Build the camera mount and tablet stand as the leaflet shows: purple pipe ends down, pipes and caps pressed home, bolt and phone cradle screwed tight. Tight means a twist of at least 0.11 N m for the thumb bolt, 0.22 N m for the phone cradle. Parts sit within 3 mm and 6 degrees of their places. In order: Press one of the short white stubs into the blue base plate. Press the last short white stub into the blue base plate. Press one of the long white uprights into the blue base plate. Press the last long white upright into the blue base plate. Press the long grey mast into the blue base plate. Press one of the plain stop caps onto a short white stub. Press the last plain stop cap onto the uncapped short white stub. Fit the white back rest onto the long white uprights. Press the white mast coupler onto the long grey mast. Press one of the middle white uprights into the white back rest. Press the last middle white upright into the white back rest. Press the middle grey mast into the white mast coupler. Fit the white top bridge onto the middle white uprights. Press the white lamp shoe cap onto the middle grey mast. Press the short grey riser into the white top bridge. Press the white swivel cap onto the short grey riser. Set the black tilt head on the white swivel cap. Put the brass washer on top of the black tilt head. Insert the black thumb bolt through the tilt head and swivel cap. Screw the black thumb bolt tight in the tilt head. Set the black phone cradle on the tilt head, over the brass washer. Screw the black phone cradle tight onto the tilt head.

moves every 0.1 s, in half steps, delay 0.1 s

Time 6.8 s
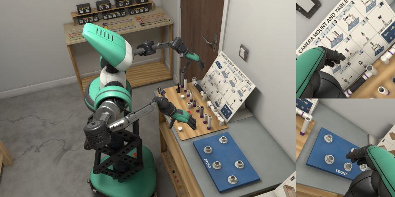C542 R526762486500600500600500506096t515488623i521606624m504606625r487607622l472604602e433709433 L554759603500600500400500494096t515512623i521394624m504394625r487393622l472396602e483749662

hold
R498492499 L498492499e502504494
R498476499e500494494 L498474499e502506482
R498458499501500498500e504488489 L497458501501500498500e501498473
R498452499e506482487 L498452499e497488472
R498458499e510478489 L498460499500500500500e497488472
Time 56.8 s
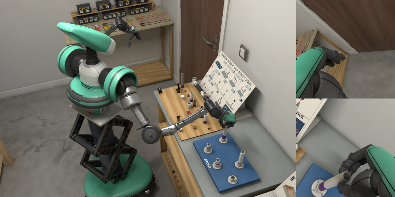C542 R588787505504600500596497526012t514534623i524562625m506560624r490543556l478542551e486765477 L459748683500600499436500423096t515512623i521394624m504394625r488393622l472396602e374750666

R500510500
R500508500
R500508500
R500512500
R498516499
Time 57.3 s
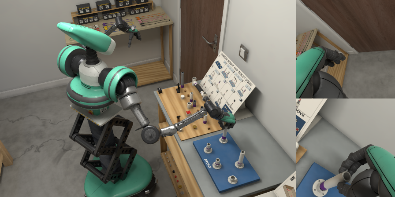C542 R588789505504600500596497526012t514534623i524562625m506560624r490543556l478542551e486765477 L459748683500600499436499423096t515512623i521394624m504394625r487393622l472396602e374750666

R498516499t503517494
R500514500
R500510500
hold
hold
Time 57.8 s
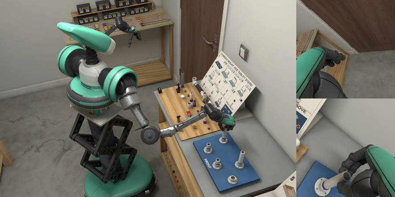C542 R588793505504600500596497526012t515534623i524562625m506560624r490543556l478542551e485767478 L459748683500600499436499423096t515512623i521394624m504394625r487393622l472396602e374750666

Rt501513495i498491497m500495498
Rt500505499i499497499m500498499
Rt500499500i500501500m500501500
Rt500499500i500501500
Rt500498500i500501500m500502500
Rt500498500i500502500m500503500
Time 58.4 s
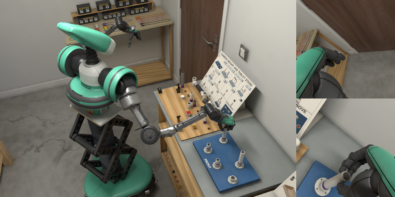C542 R588793505503600500596497526016t515532624i524564625m505561624r490543556l478542551e485767478 L459748683500600499436499423096t515512623i521394624m504394625r487393622l472396602e374750666

Rt500494500i500506500m500507500r500499501l500499501
Rt500491501i500508500m500509501r500499502
Ri500505500m501508501r500498506l500499504
Rr500499504l501498506
Rt500498500r501497504
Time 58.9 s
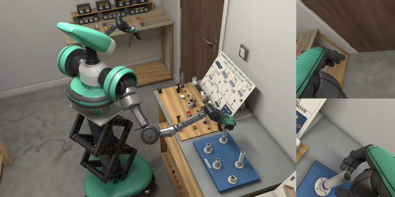C542 R588793505503600500596497526034t515523624i524572625m506571625r490541560l478541554e485767478 L459748683500600499436499423096t515512623i521394624m504394625r487393622l472396602e374750666

Rr500499505l500500503
R499500502l500500502
R496502511501500504500r500501503
R490506524500500506500
R484508528501500504500r500500501l501500501
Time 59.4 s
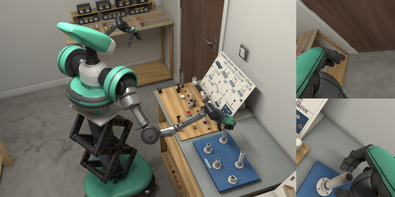C542 R587794507501600500596499526035t515522624i524572625m506572625r490540565l478540559e485766478 L459748683500600499436500423096t515512623i521394624m504394625r487393622l472396602e374750666

R480512527
R485516518
R491518508i500501500
R497520501
R500522500l500499500
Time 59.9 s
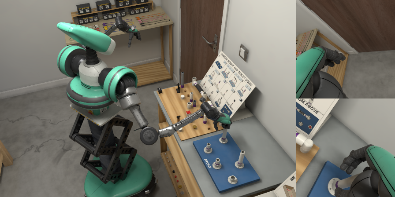C542 R584797511501600500596499526036t515522624i524572625m506572625r490540566l479540559e483769478 L459748683500600499436500423096t515512623i521394624m504394625r488393622l472396602e374750666

R498528499
R496534499501500504500
R499532497
hold
hold
hold
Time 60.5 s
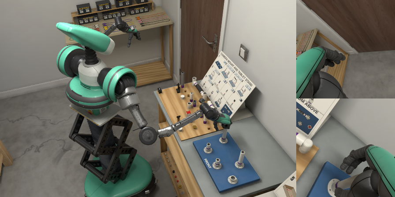C542 R585798511504600499596497527036t515522624i524573625m506572625r490540565l479539559e483769479 L458748684500600499436500423096t515512623i521394624m504394625r487393622l472396602e374750666

R496500499502500507500
R496466499r500501501
R500424506502500501500
R495400520
R484412547499500497500e527472495
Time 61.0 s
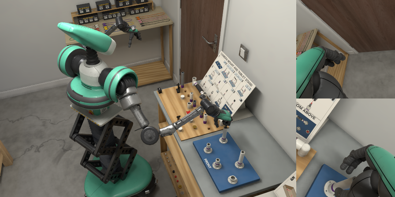C542 R585788512503600499596498527036t515522624i524573625m506572625r490541566l479539559e484767478 L459748683500600499436499423096t515512623i521394624m504394625r488393622l472396602e374750666

R476438576
R471470598
R469490603
R467500607501498503500
R465502608
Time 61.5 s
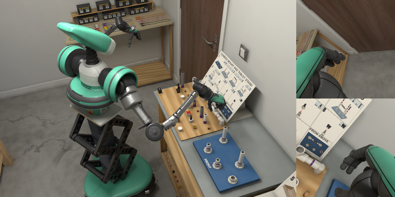C542 R578777533503600498596497526036t515522624i524573625m506572625r490541566l479539559e490763479 L459748683500600499436499423096t515512623i521394624m504394625r488393622l472396602e374750666

R465500607
R465500607502500501500e545466518
R465500608e552456520
R465502608
R467502601503498503500
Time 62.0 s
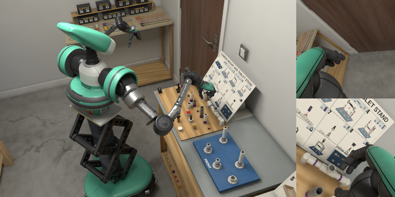C542 R568778564503600498596498526036t515522624i524573625m506572625r490541566l479539559e505753485 L459748683500600499436499423096t515512623i521394624m504394625r487393622l472396602e374750666

R470500593
R471500590e539496558
R470500593502502501500e528544584
R469500603
R467500609502500501500
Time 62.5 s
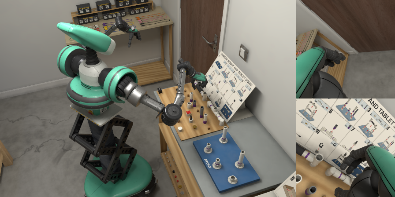C542 R560778588501600499597499526036t515522624i524573625m506572625r490541566l479539559e514754502 L459748683500600500436500423096t515512623i521394624m504394625r487393622l472396602e374750666

R465500608
R465498608
R465498607502500501500
R465500607
R465502607
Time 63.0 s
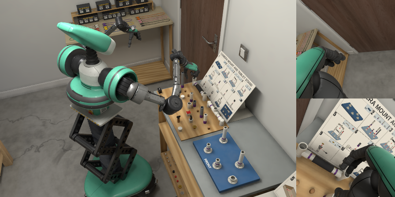C542 R552778614501600499597500526036t515522624i524573625m506572625r490541566l479539559e515761526 L459748683500600499436500423096t515512623i521394624m504394625r487393622l472396602e374750666

R465504607502498501500
R469510595
R475518572502500501500
R485520543
R493512519
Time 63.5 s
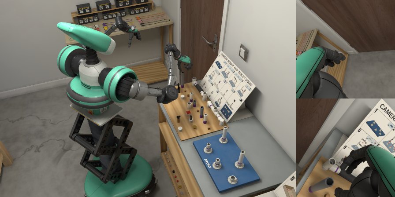C542 R544780637500600499596500526036t515522624i524573625m506572625r490541566l479539559e511762549 L459748684500600499436499423096t515512623i521394624m504394625r487393622l472396602e374750666

hold
hold
hold
hold
R496522499
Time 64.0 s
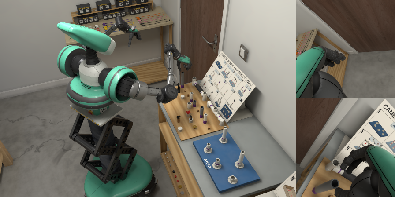C542 R543781638500600500596500526036t515522624i524573625m506572625r490541566l479539559e510762551 L459748683500600499436499423096t515512623i521394624m504394625r488393622l472396602e374750666

R492542499
R492552499e496516488
R496544501
R498530499
hold
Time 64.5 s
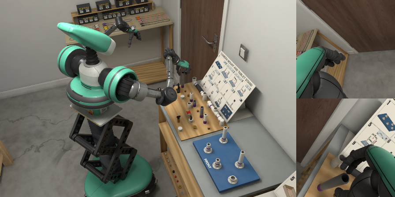C542 R542792638500600500596500526036t515522624i524573625m506572625r490541566l479539559e509765549 L459748683500600499436499423096t515512623i521394624m504394625r487393622l472396602e374750666

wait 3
Rt500503500i500498500m500498500
Rt500508500i500492500m500492500
Rt500511500i500488500m500489500
Rt500504500i500498500m500498500r500500499
Rt502516495i499493498m499493497r500500498l500501498
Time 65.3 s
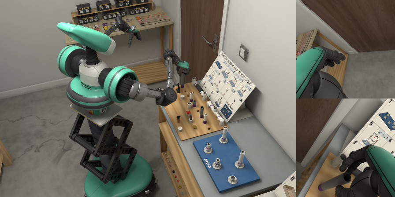C542 R542792638500600500596500526022t515528624i524566625m506565625r490541566l479539559e509765549 L459748683500600499436499423096t515512623i521394624m504394625r487393622l472396602e374750666

Rt500502500i500497500m500497500r500499500l500501500
Rt501508498i499494499m500495499r500500499
Rt502520492i498487496m500490496r500500498l501500499
R501494498t504533484i497483493m499486492r500500497l501500497
R500466500t503529487i498485494m499488494r500500497
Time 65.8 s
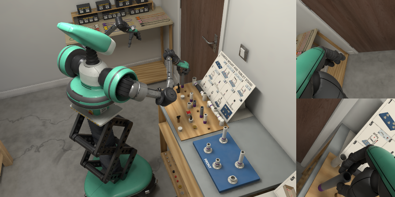C542 R542792638500600500596500526014t515533624i524562625m506561625r490540565l479540559e509765549 L459748683500600499436499423096t515512623i521394624m504394625r487393622l472396602e374750666

R500432500t503527488i497484494m500487494r500500497l501500498
R499402502t503525490m500488495r500500497l500500498
R501388498t503523491i497485495r500500497l500500498
R502384488t502521492i497487496m500490496l500500498
R506392470t502518493i498488496m500492496r500501497l500501498e521454505
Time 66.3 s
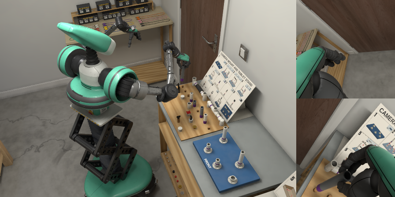C542 R542774638500600500596500526012t515535623i524562625m506561624r490540560l479540555e511760553 L459748683500600499436499423096t515512623i521394624m504394625r487393622l472396602e374750666

R513422439t501516494i498490496m500493497l500501498e526472469
R521454408t501514495i498490497m500494497l500501498
R524484388t501513496m500494498r499501499
R525496384t501514495l500501499
R525502384498500499500t501515495m500493498r500501499
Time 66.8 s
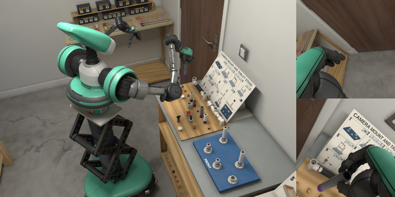C542 R547757618500600501596499526013t515534623i524562625m506561625r490541557l478541552e518756537 L459748683500600499436499423096t515512623i521394624m504394625r487393622l472396602e374750666

R525504384
R525504384e497490379
R524504386r499501499e496464365
R521502397e489452373
R518502411t501514496m500494497e481446388
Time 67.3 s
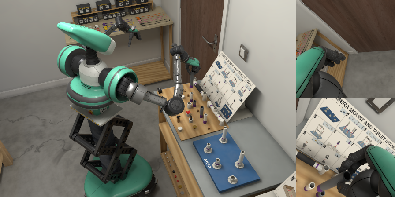C542 R553758591501600500596499526013t515534623i524562625m506561625r490542556l478542551e518753512 L459748684500600499436499423096t515512623i521394624m504394625r487393622l472396602e374750666

R515500420t501513496i498491497e474442398
R515500427498500499500e469474424
R515498427m500495498e463522453
R517502421500500500500e457560472
R522502404
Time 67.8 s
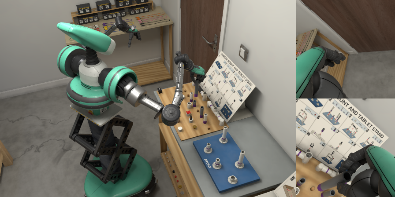C542 R557758569501600501596499527013t515534624i524562625m506560625r489543556l478542551e508750488 L459748684500600499436499423096t515512623i521394624m504394625r487393622l472396602e374750666

R526502388498500499500
R526504380
R524504381498502499500
R524504381
R526504382
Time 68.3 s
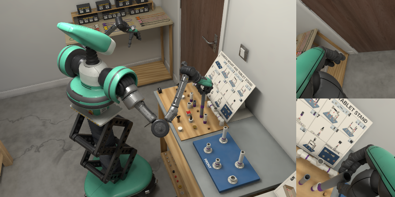C542 R563758543502600501596498527013t515534624i524562625m506561625r489543556l478542551e497763485 L459748683500600499436499423096t515512623i521394624m504394625r487393622l472396602e374750666

R525506384
R525504384498500499500e473512486
R525504384e477504486
R523504383
R523504383498502499500
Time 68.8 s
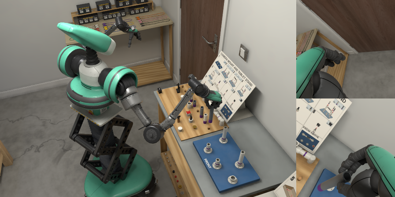C542 R570759514502600501596498527013t515534624i524562625m506561625r489543556l478542551e489768482 L459748683500600499436499423096t515512623i521394624m504394625r488393622l472396602e374750666

R525504384
R524502386
R524502386
R524502386
R524502386
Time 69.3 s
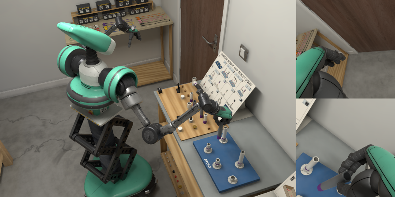C542 R576760484502600501596498527013t515534624i524562625m506561625r489543556l478542551e489765479 L459748683500600499436499423096t515512623i521394624m504394625r487393622l472396602e374750666

R524502386
R524502386
R524506386499500497500
R525518390
R520548410
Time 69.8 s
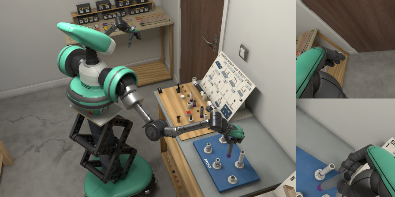C542 R583761454503600502596497527013t515534624i524562625m506561625r489543556l478542551e494754476 L459748683500600499436499423096t515512623i521394624m504394625r487393622l472396602e374750666

R514574435
R506584464
R502570488
R500542500
hold
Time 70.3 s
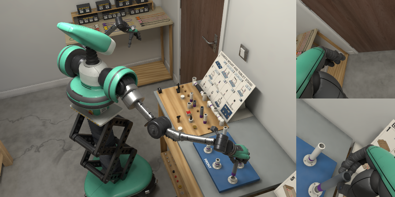C542 R586777440503600502596497527013t515534624i524562625m506561625r489543556l478542551e496751476 L459748683500600499436499423096t515512623i521394624m504394625r488393622l472396602e374750666

hold
R500500500
R503506499
R507510498499500502500
R505512498
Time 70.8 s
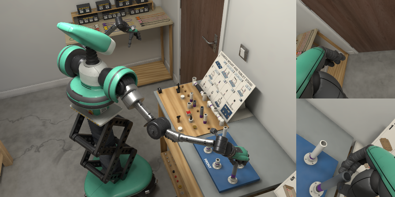C542 R586780440503600501596497527013t515534624i524562625m506561625r489543556l478542551e496752476 L459748683500600499436500423096t515512623i521394624m504394625r487393622l472396602e374750666

R503510499
R500508500
R500508500
R500508500
R500508500
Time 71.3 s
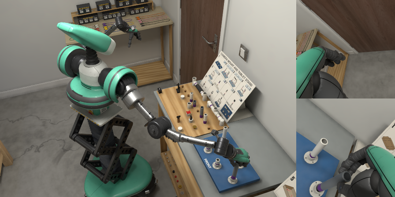C542 R587782439502600501596498527013t515534624i524562625m506561625r489543556l478542551e497751476 L459748683500600499436499423096t515512623i521394624m504394625r487393622l472396602e374750666

R500512500
R498516499
R498516499
R500514500
R500510500
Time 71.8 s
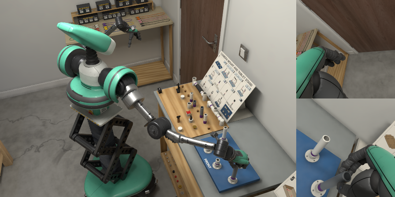C542 R587786439502600501596498527013t515534624i524562625m506561625r489543556l478542551e496753477 L459748683500600499436499423096t515512623i521394624m504394625r487393622l472396602e374750666

hold
hold
Rt501510497i498493498m500497499
R500500500t500503499i499498499m500499499
Rt500499500i500501500m500501500
Rt500499500i500501500m500501500
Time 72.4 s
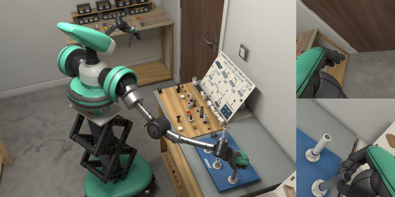C542 R587787440502600501596497527014t515533624i524563625m506561625r489543556l478542551e496753477 L459748683500600499436499423096t515512623i521394624m504394625r487393622l472396602e374750666

Rt500498500i500502500m500502500
Rt500498500i500502500m500503500
Rt500494500i500505500m500506500r500499501l500499501
Rt500491500i500507500m500509500r501497503l500500503
Rr500500505l500499503
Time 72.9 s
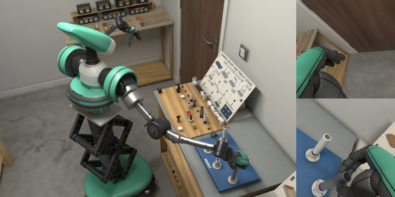C542 R587787440502600501596498527022t515529624i524566625m506565625r490542556l478542551e496753477 L459748683500600499436499423096t515512623i521394624m504394625r487393622l472396602e374750666

Rr500499504l501498506
Rr500500506l501499503
Rl500500503
R499500502r500500504l500500502
R495502513499500504500
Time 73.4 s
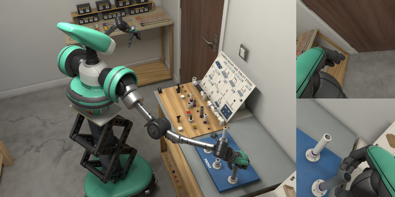C542 R587787440502600501596498527035t515522624i524572625m506572625r490540564l478540557e496753477 L459748683500600499436499423096t515512623i521394624m504394625r487393622l472396602e374750666

R489506526498500506500e482524498
R481508530l501500501
R478512526
R483514518
R491518508
